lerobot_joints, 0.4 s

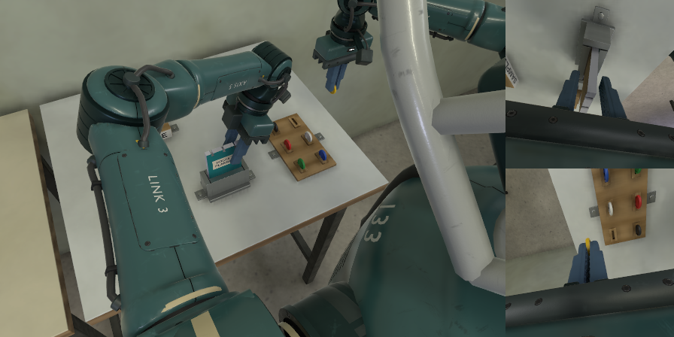R joints 81 43 -81 85 -96 91 -138, 526 -242 955, 0 2 -100, 1 100 2, 4. L joints 95 0 -114 72 -85 89 -20, 481 32 912, 0 37 -93, -100 1 0, 30. Torso joints 417. Base. Camera 53 215 1492, 52 -28 -81, -46 -89 2
{"right_j1.pos": 80.8, "right_j2.pos": 43.3, "right_j3.pos": -81.3, "right_j4.pos": 84.8, "right_j5.pos": -96.1, "right_j6.pos": 91.1, "right_j7.pos": -138.3, "right_grip.pos": 3, "left_j1.pos": 95.0, "left_j2.pos": 0.1, "left_j3.pos": -114.2, "left_j4.pos": 72.1, "left_j5.pos": -84.9, "left_j6.pos": 88.9, "left_j7.pos": -20.5, "left_grip.pos": 27, "t1.pos": 416.8, "forward.pos": 0.0, "left.pos": 0.0, "turn_left.pos": 0.0}

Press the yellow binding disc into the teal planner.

{"right_j1.pos": 81.1, "right_j2.pos": 41.2, "right_j3.pos": -81.3, "right_j4.pos": 85.8, "right_j5.pos": -96.2, "right_j6.pos": 91.7, "right_j7.pos": -135.2, "right_grip.pos": 0, "left_j1.pos": 101.9, "left_j2.pos": 9.6, "left_j3.pos": -110.8, "left_j4.pos": 82.5, "left_j5.pos": -82.6, "left_j6.pos": 91.4, "left_j7.pos": -21.0, "left_grip.pos": 27, "t1.pos": 416.7, "forward.pos": 0.0, "left.pos": 0.0, "turn_left.pos": 0.0}
